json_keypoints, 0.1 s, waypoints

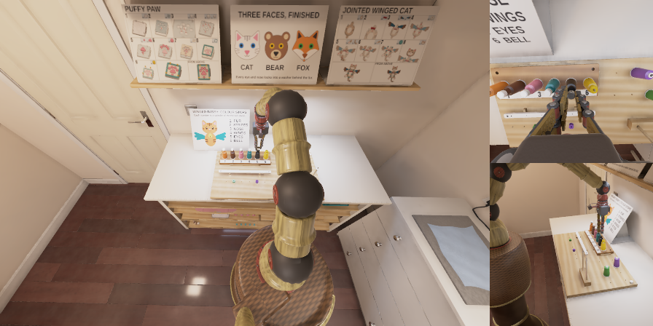R 634 -296 1027, -1 1 -100, -51 -86 0, 15. Base. Camera 44 150 1812, 52 -30 -80, -50 -87 0
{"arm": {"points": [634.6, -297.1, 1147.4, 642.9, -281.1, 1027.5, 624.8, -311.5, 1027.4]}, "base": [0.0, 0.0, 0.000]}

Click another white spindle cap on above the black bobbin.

{"arm": {"points": [634.2, -297.1, 1133.0, 638.5, -287.9, 1013.0, 628.0, -304.9, 1013.0]}, "base": [0.3, -0.2, 0.001]}
